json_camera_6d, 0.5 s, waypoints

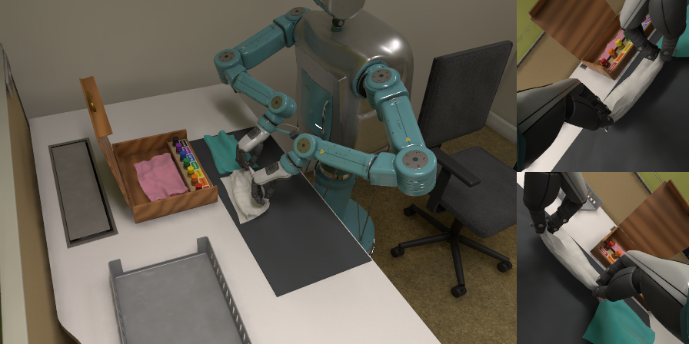R -34 -20 1404, -12 76 64, -88 23 -42, 0, tips 16 39 125, 21 51 126, 8 50 126. L 12 77 1296, -10 77 62, 98 -3 19, 0, tips 15 -38 125, 21 -49 125, 5 -47 126. Base. Camera 955, 5 -76 -65
{"right": {"position": [-0.034, -0.020, 1.404], "rotation": [0.468, 0.612, -0.638, -0.876, 0.227, -0.425], "gripper": 0.000, "thumb": [0.016, 0.039, 0.125], "index": [0.021, 0.051, 0.126], "middle": [0.008, 0.050, 0.126]}, "left": {"position": [0.012, 0.077, 1.296], "rotation": [-0.166, -0.632, 0.757, 0.981, -0.029, 0.191], "gripper": 0.000, "thumb": [0.015, -0.038, 0.125], "index": [0.021, -0.049, 0.125], "middle": [0.005, -0.047, 0.126]}, "base": [0.000, 0.000, 0.000]}

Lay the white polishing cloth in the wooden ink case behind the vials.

{"right": {"position": [-0.079, -0.106, 1.345], "rotation": [0.522, 0.589, -0.617, -0.848, 0.281, -0.449], "gripper": 0.000, "thumb": [0.020, 0.076, 0.108], "index": [0.019, 0.030, 0.115], "middle": [0.005, 0.037, 0.119]}, "left": {"position": [-0.023, -0.011, 1.241], "rotation": [-0.230, -0.625, 0.746, 0.970, -0.085, 0.227], "gripper": 0.000, "thumb": [0.019, -0.073, 0.108], "index": [0.018, -0.027, 0.114], "middle": [0.005, -0.036, 0.119]}, "base": [0.000, 0.000, 0.000]}
